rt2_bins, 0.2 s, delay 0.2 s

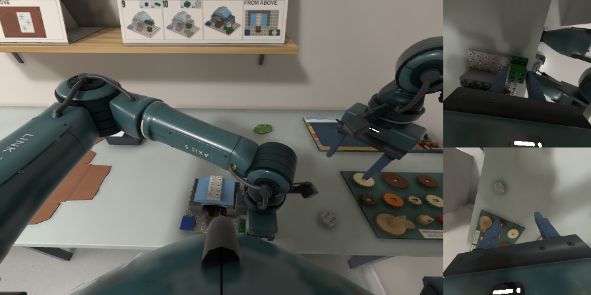R 356 -288 155, 0 -2 -100, 78 62 -1, 71. L 259 -73 48, 0 0 -100, -99 10 0, 38. Base. Head 0 46. Camera 110 0 454, 70 0 -72, 0 -100 0

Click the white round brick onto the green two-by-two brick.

0 128 128 128 128 128 128 91 131 139 153 128 128 121 166 128 128 128 128 128
